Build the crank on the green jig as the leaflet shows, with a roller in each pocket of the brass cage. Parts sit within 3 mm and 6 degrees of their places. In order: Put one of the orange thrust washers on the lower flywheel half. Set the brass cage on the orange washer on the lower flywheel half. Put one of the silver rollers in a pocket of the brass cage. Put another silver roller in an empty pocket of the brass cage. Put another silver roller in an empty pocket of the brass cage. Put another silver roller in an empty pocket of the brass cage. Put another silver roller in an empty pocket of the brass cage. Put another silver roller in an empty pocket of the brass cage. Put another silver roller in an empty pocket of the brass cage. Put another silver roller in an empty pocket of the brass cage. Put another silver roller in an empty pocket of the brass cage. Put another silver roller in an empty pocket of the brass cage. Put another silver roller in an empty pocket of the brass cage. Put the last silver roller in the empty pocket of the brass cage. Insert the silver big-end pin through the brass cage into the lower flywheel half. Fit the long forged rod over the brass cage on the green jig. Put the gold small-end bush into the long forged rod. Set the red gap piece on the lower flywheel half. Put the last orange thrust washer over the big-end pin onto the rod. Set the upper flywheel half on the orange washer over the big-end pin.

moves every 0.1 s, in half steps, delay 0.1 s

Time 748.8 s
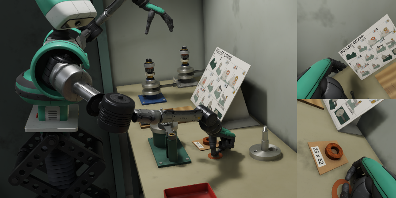C519 R553664568500600500567500574001t518534606i519556607m506544565r491540558l479540553e470592508 L509567704500600500401500486096t515512623i521394624m504394625r487393622l472396602e426565740

R500500500
R500498500
Rm500501498r500501499l500501499
R500496500
R500492500
R500488500r500501499
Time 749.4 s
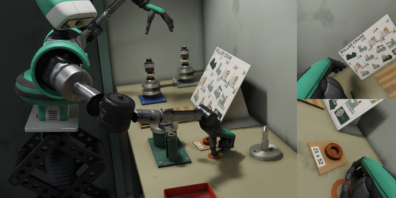C519 R553664568500600500567500574001t518534606i519556607m506545563r490542557l478542551e470592508 L509567704500600500401500486096t515512623i521394624m504394625r487393622l472396602e426565740

R500486500
R500484500
R500482500
R500486500
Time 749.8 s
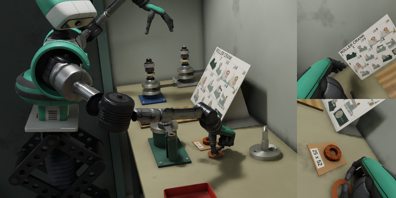C519 R554661568500600500567500574001t518534606i519556607m506545562r490542556l478542551e469591507 L509567704500600500401500486096t515512623i521394624m504394625r487393622l472396602e426565740

hold
hold
hold
R496490511
R493480523
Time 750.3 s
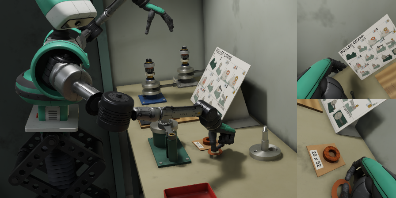C519 R554660568500600500567500574001t518534606i519556607m506545562r490542556l478542551e469591507 L509567704500600500401500486096t515512623i521394624m504394625r487393622l472396602e426565740

R488478537500502500500
R486484547
R482490552501502502500
R482492555500502500500
